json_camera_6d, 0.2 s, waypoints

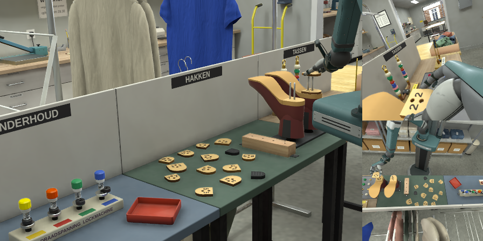R 521 -194 1969, -55 34 77, 75 -22 63, 37, tips 16 10 125, 15 82 126, 6 44 68. Base. Camera 1440, -4 -96 -28
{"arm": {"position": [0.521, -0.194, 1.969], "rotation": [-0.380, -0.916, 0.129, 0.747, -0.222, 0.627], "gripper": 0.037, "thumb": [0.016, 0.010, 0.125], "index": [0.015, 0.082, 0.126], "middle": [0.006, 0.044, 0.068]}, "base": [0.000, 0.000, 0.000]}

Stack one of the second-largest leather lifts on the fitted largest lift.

{"arm": {"position": [0.520, -0.192, 1.969], "rotation": [-0.423, -0.895, 0.144, 0.733, -0.244, 0.634], "gripper": 0.023, "thumb": [0.016, 0.014, 0.125], "index": [0.016, 0.078, 0.126], "middle": [0.006, 0.044, 0.068]}, "base": [0.000, 0.000, 0.000]}
